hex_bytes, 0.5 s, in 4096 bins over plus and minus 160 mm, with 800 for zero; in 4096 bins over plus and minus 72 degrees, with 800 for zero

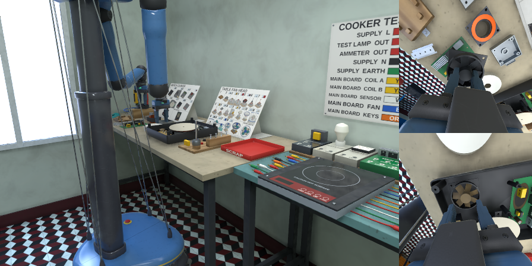R -231 319 1617, 0 100 1, 82 0 57, 50. L -404 255 1939, -1 100 -2, 97 1 -25, 31. Base. Camera 412, 0 24 97, 100 2 0

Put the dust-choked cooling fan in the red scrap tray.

80A809A4D8007F180E783800800800800800800C9E800800800
